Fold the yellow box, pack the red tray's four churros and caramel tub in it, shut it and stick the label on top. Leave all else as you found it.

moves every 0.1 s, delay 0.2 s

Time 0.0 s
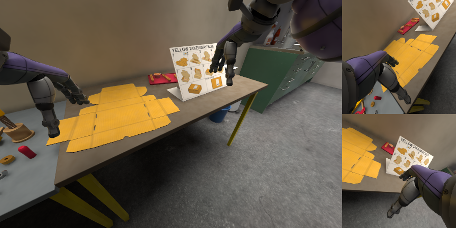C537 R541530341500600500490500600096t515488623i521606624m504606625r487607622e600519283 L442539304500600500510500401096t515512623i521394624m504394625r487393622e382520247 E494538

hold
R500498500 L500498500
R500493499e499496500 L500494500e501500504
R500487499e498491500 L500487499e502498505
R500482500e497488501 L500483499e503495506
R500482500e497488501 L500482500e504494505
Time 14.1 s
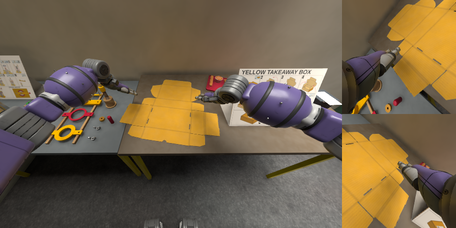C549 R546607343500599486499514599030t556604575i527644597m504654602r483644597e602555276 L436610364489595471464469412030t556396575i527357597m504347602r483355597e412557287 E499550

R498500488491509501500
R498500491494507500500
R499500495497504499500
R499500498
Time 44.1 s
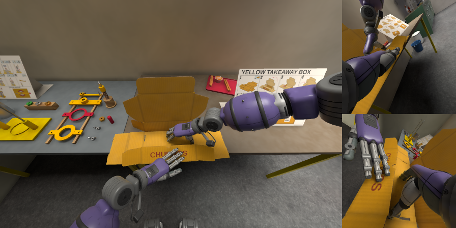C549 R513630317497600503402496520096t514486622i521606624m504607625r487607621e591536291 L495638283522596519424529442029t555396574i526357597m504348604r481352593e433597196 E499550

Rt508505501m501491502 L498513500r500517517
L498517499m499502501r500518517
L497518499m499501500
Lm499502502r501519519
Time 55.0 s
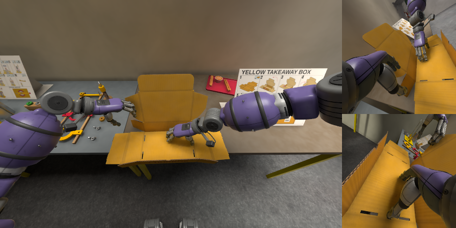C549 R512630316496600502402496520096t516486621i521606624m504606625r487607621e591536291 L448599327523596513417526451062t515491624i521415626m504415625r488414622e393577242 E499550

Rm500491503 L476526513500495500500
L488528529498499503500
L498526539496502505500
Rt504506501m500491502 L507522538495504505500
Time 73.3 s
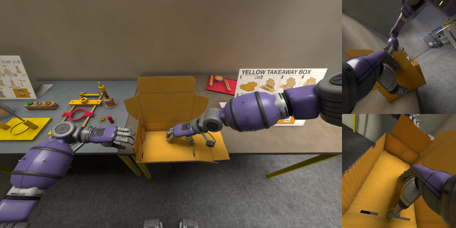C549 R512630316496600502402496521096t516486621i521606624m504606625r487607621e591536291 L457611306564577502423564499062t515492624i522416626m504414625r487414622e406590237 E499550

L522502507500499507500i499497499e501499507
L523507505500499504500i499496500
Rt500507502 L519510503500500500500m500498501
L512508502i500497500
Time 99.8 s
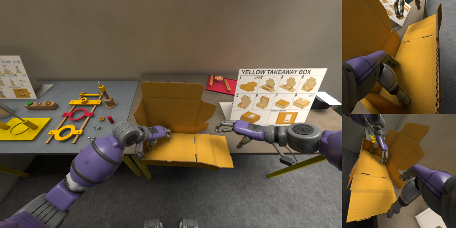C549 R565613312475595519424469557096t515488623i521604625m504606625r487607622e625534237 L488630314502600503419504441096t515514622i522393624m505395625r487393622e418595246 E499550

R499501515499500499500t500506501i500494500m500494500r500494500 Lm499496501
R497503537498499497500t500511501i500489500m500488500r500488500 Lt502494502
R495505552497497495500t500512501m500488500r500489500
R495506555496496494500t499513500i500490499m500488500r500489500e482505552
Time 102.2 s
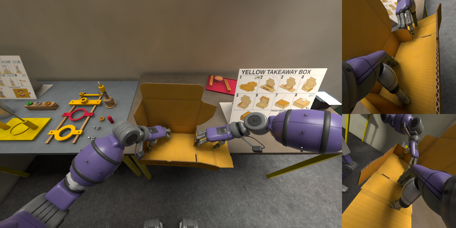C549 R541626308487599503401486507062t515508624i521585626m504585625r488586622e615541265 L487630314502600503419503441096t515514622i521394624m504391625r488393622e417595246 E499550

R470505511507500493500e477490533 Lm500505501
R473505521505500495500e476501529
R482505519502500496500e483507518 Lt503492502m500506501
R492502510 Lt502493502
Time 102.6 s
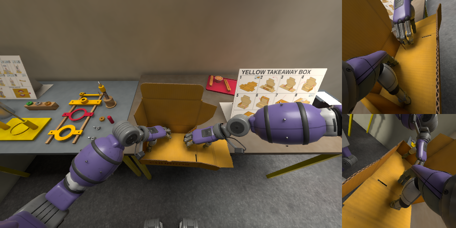C549 R529628312497599512400496506062t515508624i521585625m504585625r488586622e606538278 L487630314502600503419503441096t515514622i521394624m504391625r488394621e418595246 E499550

Lt502494501m500507502r499499500
hold
Lm500508502
Lr499499500
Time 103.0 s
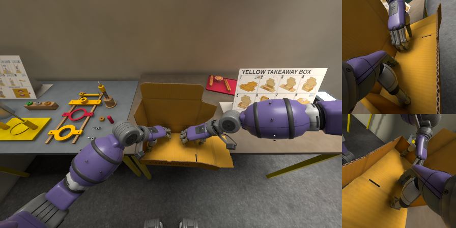C549 R527629314499599512400498505062t515508624i521585625m504585625r488586622e604539280 L487630314502600503419503441096t515514622i521394624m504391625r488393622e418595246 E499550

Rr500500499 Lm500509502
Lm501510502
R500501502
Lm501511502
R500500502
Rr499501501 Lm501512502
hold
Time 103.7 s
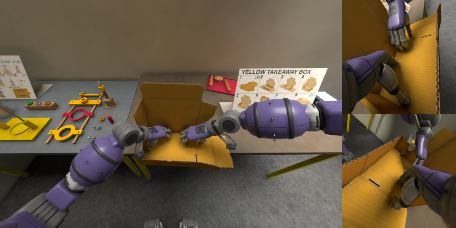C549 R527629314499599513400498506062t515508624i521585625m504585625r488586621e604539280 L487630314502600503419503441096t515514622i521394624m504391625r488393622e417595246 E499550

Lm501513502
hold
R504501497499501501500r500499500
R516500484498500504500 Lm501512503
R529498476495500507500 Lt501494502
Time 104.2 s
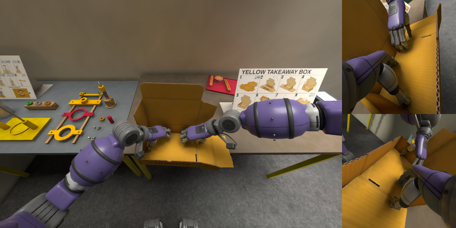C549 R528629314499599512400498506062t515508624i521585625m504585625r487587622e605539279 L487630314502600503419503441096t515514622i521394624m504393625r488393622e418595246 E499550

R537493482492500509500
R539486492491499511500 Lm501512502r498498499
R541480492494499512500
R539477484498499511500
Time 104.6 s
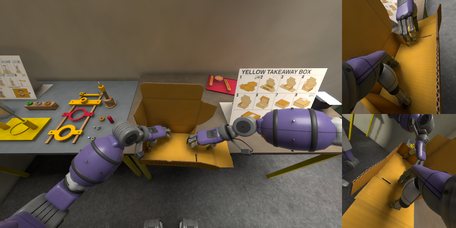C549 R540626306488599504401488506062t515508624i521585625m504585625r487586622e616542262 L488630315503600504419504441096t515515621i521394624m504394626r488394622e417595246 E499550

R530476473500500507500
R518477464500500503500 Lr498496499
R510481459 Lt501493501
R506486456
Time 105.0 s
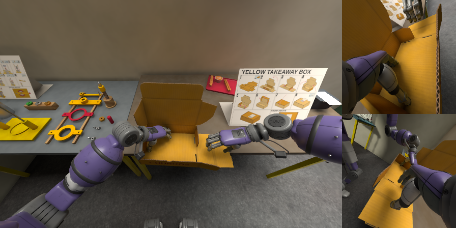C549 R554616297475597502403475506062t515508624i521585625m504585625r487586622e624537243 L488630315503600504419504441096t515515622i521394624m504394625r488395622e417595246 E499550

R500493453
R496503456501500499500 Lt501493502r498497499
R494515467504500496500
R495523479508501492500 Lr499497499
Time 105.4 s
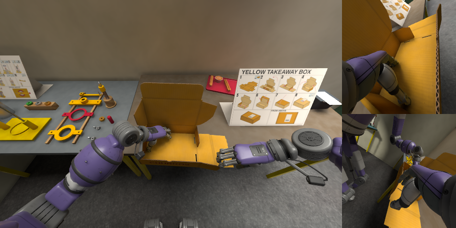C549 R555611277475597502403475506062t515508624i521585625m504585625r487586622e626530227 L487630314502600503419504441096t515515621i521394624m504393625r487393622e417595246 E499550

R495527490510501489500
R496527496511501489500 Lm501508502
R497520500509501492500 Lm501507502
R498515500506501494500
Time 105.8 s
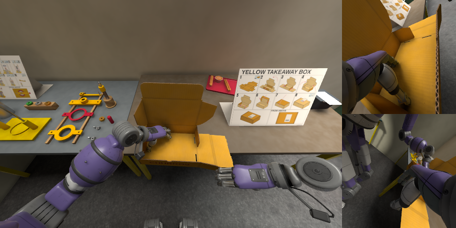C549 R553621269488598515401487505062t515508624i521585625m504585625r487586622e626530227 L488630314502600504419504441096t515515622i521394624m504396625r487393622e417595246 E499550

R498513500505501495500 Lm501506502
R498513501505501494500
R500510507504500496500 Lm501505502
R506504521503500499500
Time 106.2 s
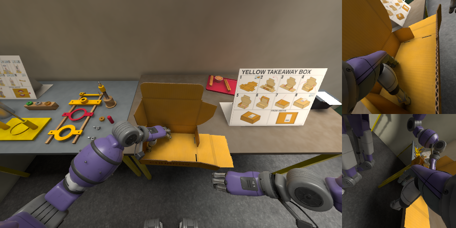C549 R553628269497597524400495506062t515508624i521585625m504585625r487586622e626534230 L488630314502600504419504441096t515514622i521394624m504396626r487393622e417595246 E499550

R508500530500500502500 Lm501504501r499498499
R504497532496500504500
R498495532494500505500e497505520 Lm501503501
R490494532491499506500
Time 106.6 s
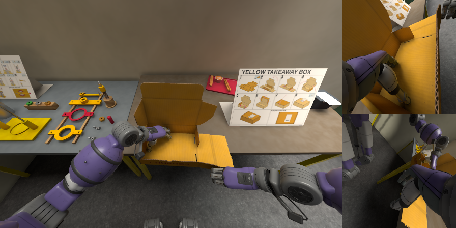C549 R555629277497596526400496506062t515508624i521585625m504585625r487586622e626536234 L487630314502600504419504441096t515514622i521394624m504396626r487392621e417595246 E499550

R484494534489499506500 Lt501495501r499499500
R479496531488499505500 Lm501503502
R476497529489499503500
R473499526491500500500 Lm501502501r499500500
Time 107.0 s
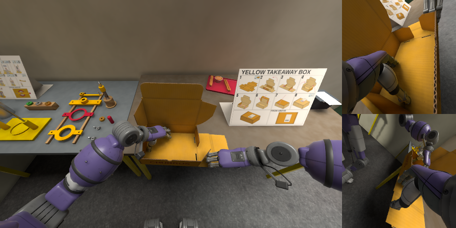C549 R550627290489599512401488505062t515508624i521585625m504585625r488585622e622540248 L487630315502600503419504441096t515513622i521394624m504395625r487392621e417595246 E499550

R471500523492500497500
R470502512493500494500e480502538
R468504501494499493500m500501500e480499535 Lm502501501
R470505489496499494500e483499526 Lr500501500
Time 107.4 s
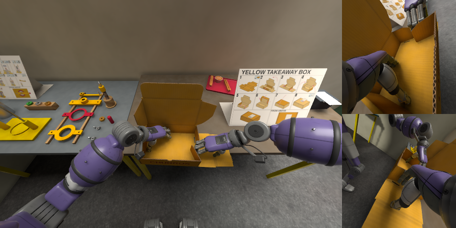C549 R538626300490599499401490506062t515508624i521585625m504585625r487586622e615544264 L487630315502600503419504441096t515513622i521394624m504395625r487392621e417595246 E499550

R475505482498500496500i501500500e488500517
R485503486 Lt500495501m501500501
hold
R500500501i500500501
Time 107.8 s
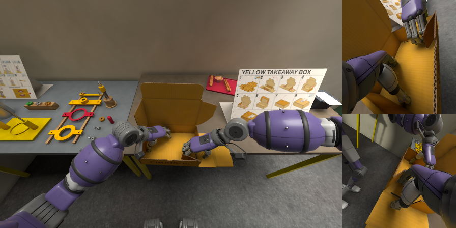C549 R527628295497600493400498505062t515508624i521585625m504586625r487586622e609544272 L487630315502600503419504441096t516513622i521394624m504395625r487393621e417595246 E499550

hold
Lt499495501m501499501
hold
hold
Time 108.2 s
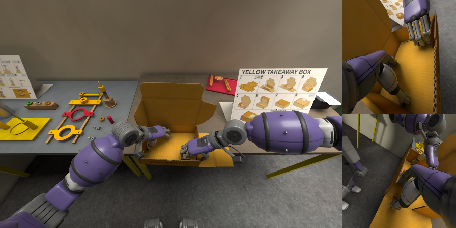C549 R526628294497600494400498506062t515508624i521585626m504586625r487586622e610543272 L487630315502600503420504441096t515513622i521394624m504395626r487393621e417595246 E499550

Ri500500499
Lm500498500
hold
hold
hold
Lm500497501
Ri500501500
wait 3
Lm501496500
hold
hold
R499501501i500501501e500505498
Re502513492 Lm500496500
Re503519487 Lm500495500
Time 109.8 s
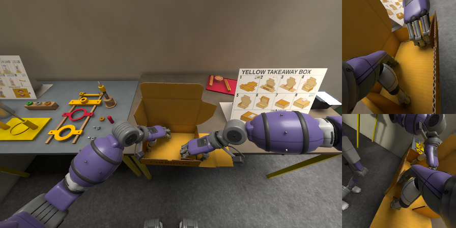C549 R526628294497600494400498506062t515508624i521585625m504586625r487586622e610544272 L487630314502600503420503441096t515513622i521394624m504395626r487393621e417595246 E499550

Re503521485
Re502521485
Ri501499499e501520485
Re500520486
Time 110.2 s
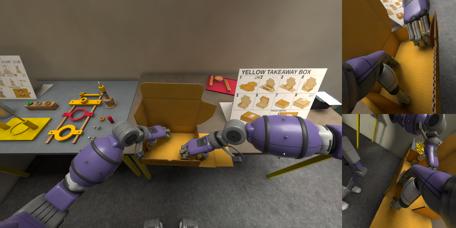C549 R526628294497600493400498506063t515508624i521586626m504586625r487586622e611553266 L487630314502600503419503441096t515513622i521394624m504394625r487393621e417595246 E499550

Re499520486 Lm500495499
Re498521486
Re496521485
Ri499500500e495521485
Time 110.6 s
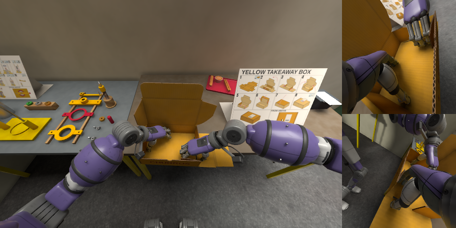C549 R526628294497600493400498506062t515508624i522585625m504586625r487586622e610561260 L487630314502600503419503441096t515513622i521394624m504392625r487393621e418595246 E499550

Re493522485 Lm500499501
Re492523485 Lm500500501
R500501501500500499500e489524484 Lm500501501
Re487524484 Lm500502501
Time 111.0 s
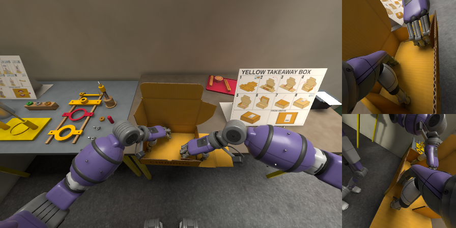C549 R526628294497600493400497506062t515508624i521585625m504586625r487586622e608571253 L487630314501600503419502441096t515513622i521394624m504390624r487393621e418595247 E499550

Re485525483
R500501502500500500500e484525483 Lm500503501
R511500512501500502500e491513489
R526499523502500504500e503498497 Lm501504502
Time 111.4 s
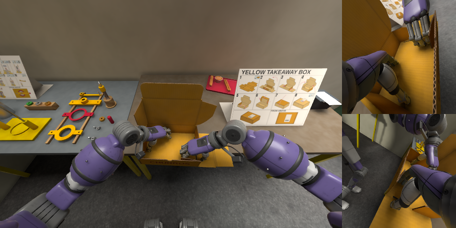C549 R526628294497600493400498506062t515508624i521585625m504586625r487586622e601582246 L487630314501600503419503441096t515513622i521394624m504391625r487393621e418595246 E499550

R536495518504500507500
R541490505506501510500 Lm501505502
R541485493505504513500
R538482486503506515500 Lm500506502
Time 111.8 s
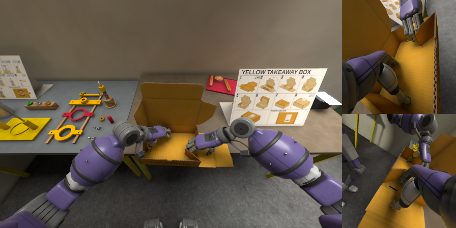C549 R538627300489599498401489506062t515508624i521585625m504586625r487586622e607577240 L487630314502600503419503441096t515513622i521394624m504391625r487393621e418595246 E499550

R535485479502507515500
R534490473502508514500e514477452 Lm500507502
R532498467502509512500e501490445 Lm500507501
R530505461502510511500e490499439 Lm500508501
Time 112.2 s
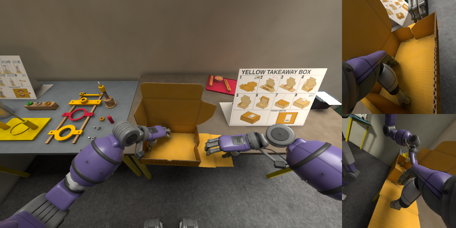C549 R554619293468595506406468514062t515508624i521585625m504586625r487586622e616566221 L487630314502600503419503441096t515513622i521394624m504391625r487393621e418595246 E499550

R530508457502511510500 Lt500494501
R530509457501511509500
R525517463501509509500 Lm501509502
R519528470502507509500
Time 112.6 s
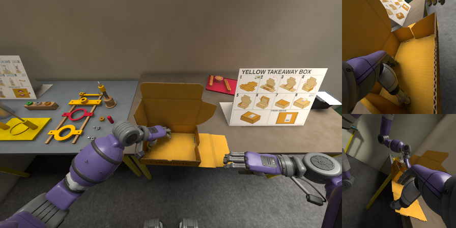C549 R566620277455588516416452525062t515508624i521585625m504586625r487586622e609565195 L487630314502600503419503441096t515514622i521394624m504391625r487393621e418595246 E499550

R510540482502504508500 Lm501510502
R501548494501500507500
R497553501501498506500e487532527 Lm501511502
R497551503502498505500e487530531
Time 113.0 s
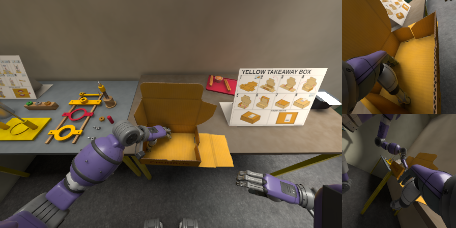C549 R573633266446581523425441530062t515508624i521585625m504586625r487586622e600575192 L487630315502600503419503441096t515514622i521394624m504391625r487393621e418595247 E499550

R498534512501497503500 Lm501511502
R500513524500495501500 Lm501512502
R502502532499494499500
R502500533499494499500
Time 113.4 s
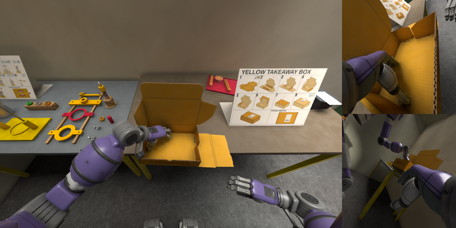C549 R572650270439576523429435525062t515508624i521585625m504586625r487586622e597586207 L487630315502600503419503441096t515514622i521394624m504392625r487393621e418595246 E499550

R502500533499494499500
R502500532499494499500 Lm500512502r500499500
R501499523500496500500
Lr501499500
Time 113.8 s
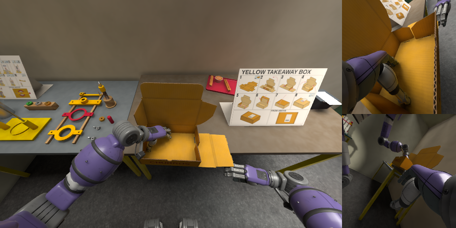C549 R573650283438576516426435519062t515508624i521585625m504586625r487586622e597588223 L487630315502600503419503441096t515514622i521394624m504393625r487393621e418595246 E499550

Lm500512503
hold
hold
Lm501511502r499501500
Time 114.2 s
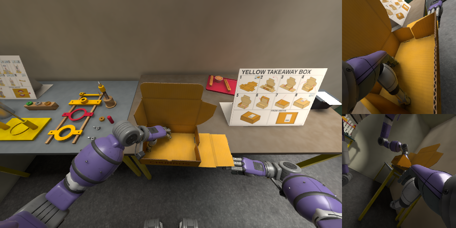C549 R573650287437576515426435517062t515508624i521585625m504586625r487586622e597589226 L488630315502600503419504441096t515514622i521394624m504394625r488393622e417595246 E499550

Lm501510502
hold
hold
Lm500509502
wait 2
R493494505 Lm500508501
R483486510
